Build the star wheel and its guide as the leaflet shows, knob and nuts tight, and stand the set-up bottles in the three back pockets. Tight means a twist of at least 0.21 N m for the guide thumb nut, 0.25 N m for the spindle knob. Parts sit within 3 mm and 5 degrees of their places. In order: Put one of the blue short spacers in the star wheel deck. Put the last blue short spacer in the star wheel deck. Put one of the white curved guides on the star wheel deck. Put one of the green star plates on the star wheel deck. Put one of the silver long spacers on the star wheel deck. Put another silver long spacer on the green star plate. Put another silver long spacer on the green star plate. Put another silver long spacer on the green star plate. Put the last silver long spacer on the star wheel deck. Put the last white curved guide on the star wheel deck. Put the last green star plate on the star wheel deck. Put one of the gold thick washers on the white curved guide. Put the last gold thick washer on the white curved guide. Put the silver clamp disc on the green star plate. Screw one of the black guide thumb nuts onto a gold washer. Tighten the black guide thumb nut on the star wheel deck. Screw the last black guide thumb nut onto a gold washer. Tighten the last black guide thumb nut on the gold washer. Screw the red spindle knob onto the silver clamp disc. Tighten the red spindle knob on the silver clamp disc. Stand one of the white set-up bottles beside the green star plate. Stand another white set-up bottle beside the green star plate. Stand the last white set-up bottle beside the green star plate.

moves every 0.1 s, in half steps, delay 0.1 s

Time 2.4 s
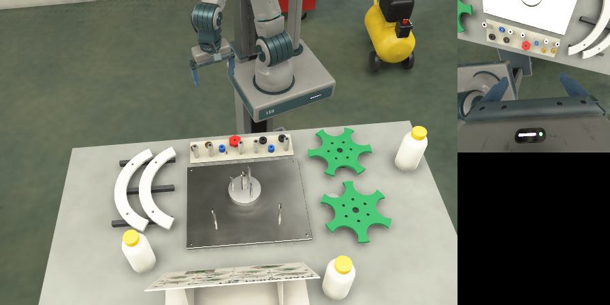C552 R473743511499600499407499464110e505670592

hold
B496500495
B487500483
B474501466
B463502450
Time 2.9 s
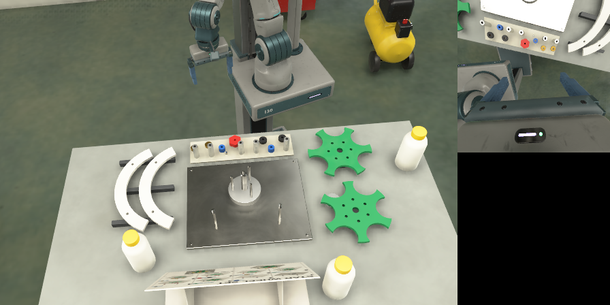C552 R468743517499600500405499469110e504670598

R497500506 B454503439
B448503433
B446503432
B448503434
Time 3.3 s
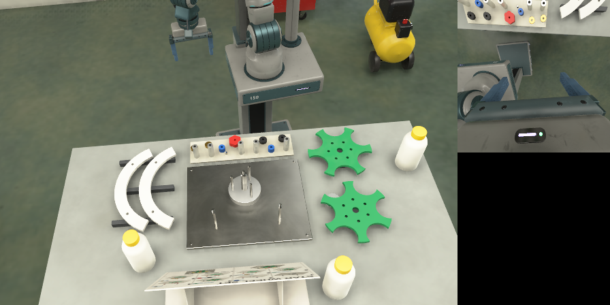C552 R451743550499600500401499487110e502670621

B454503439
B462502451
B473501467
B486501484
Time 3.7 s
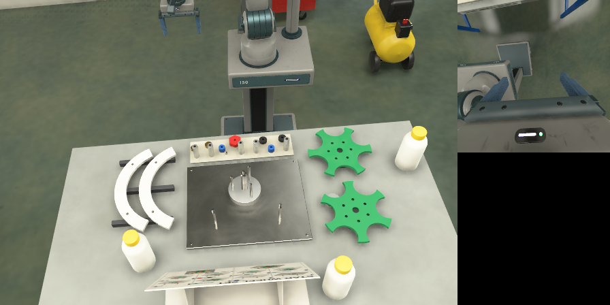C552 R443743576499600500400499502110e503670637

R500500494 B500500490
B513500483
B525500464
B535499446
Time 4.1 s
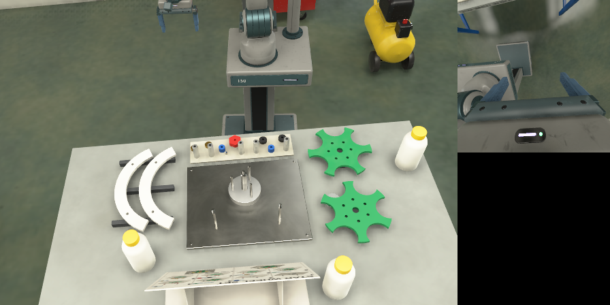C552 R441743577499600500400499506110e504670639

R499500499 B542498434
B544497430
B543497434
B537498443
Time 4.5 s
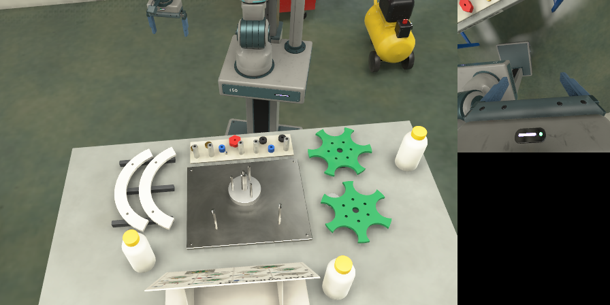C552 R429743574499600500404499527110e504670620

B529499457
B517499473
hold
R503500503
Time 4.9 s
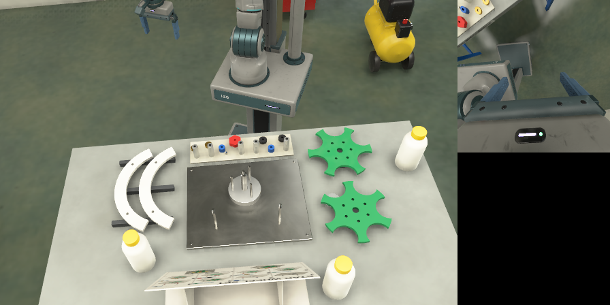C552 R424743573499600500407499536110e503670612

hold
R500500497
hold
hold
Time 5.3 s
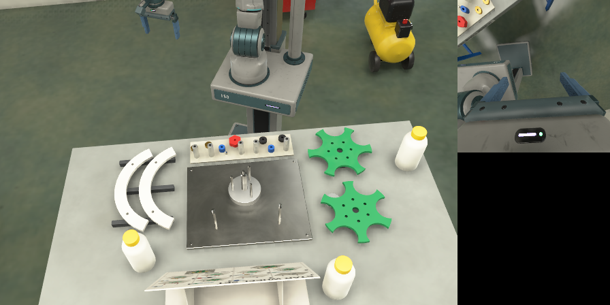C552 R425743573499600500406499535110e503670613

hold
R514516480503492500460
R528532457507482498460
R540544439508476497460
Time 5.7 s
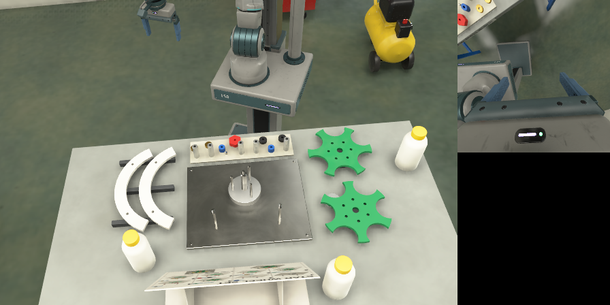C552 R428746569499600502404499529077e503670611

R547552429511472497460
R550556423511468497463
R551556421513468498500
R550556423511468500500
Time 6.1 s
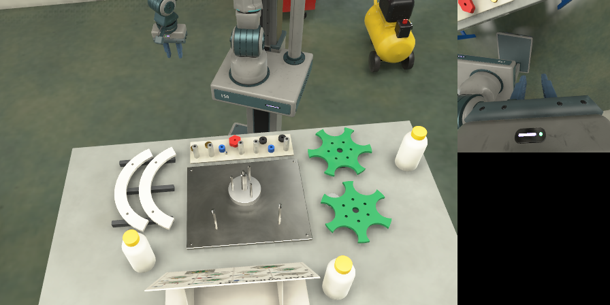C552 R437756555500599510400499510031e500668605

R548556424511468500500
R548554424511470500500
R548554422511470500500
R548556422510470501500
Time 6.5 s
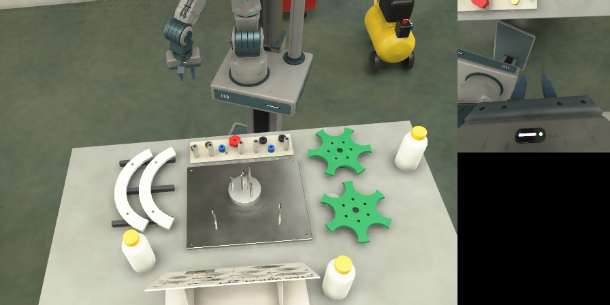C552 R447768538496598519401499487031e497665589

R547556423510468501500
R547556423510468504500
R547556423510468504500
R547556423510470504500
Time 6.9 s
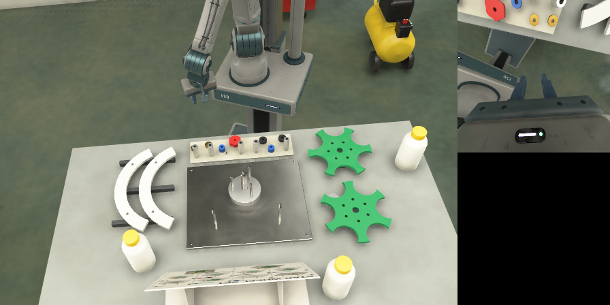C552 R459782519488596527408499461031e499667560

R544556423510470504500
R544556423509470506500
R543556424509470506500e541540409
R537554436506474506500
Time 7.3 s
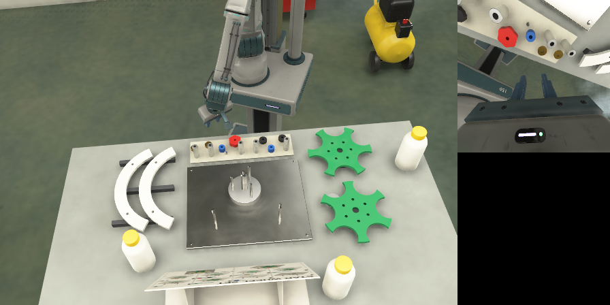C552 R468793505479593530417499444031e504672544

R529552450504480504500
R514552474
R503552491500496500500
R499538499
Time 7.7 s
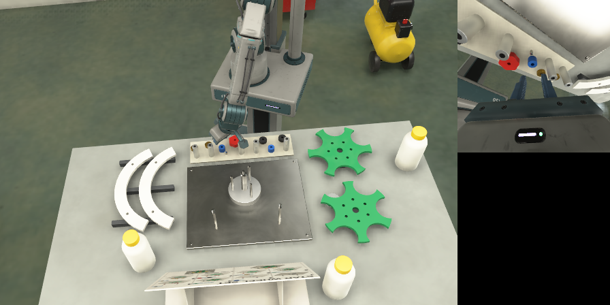C552 R473806496473591530425500434031e511682527

R500522500
hold
hold
hold
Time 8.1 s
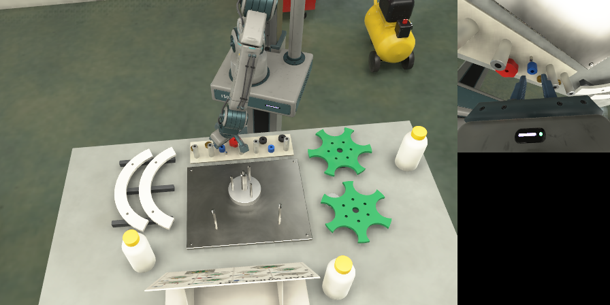C552 R473809496473592530425500434031e511683525

hold
hold
R501516501500500500503
R503532503
R501534501
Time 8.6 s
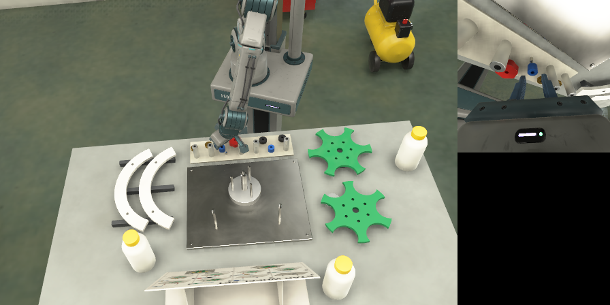C552 R473812496473592530425500434034e511685522

R500526500
R499518501
R500512500
hold
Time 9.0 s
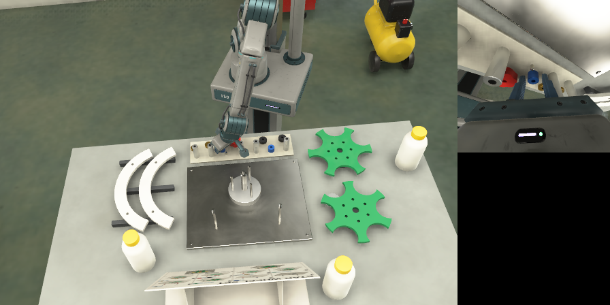C552 R473816496473592530425500434034e511687519

hold
R500500500500500500466
hold
hold
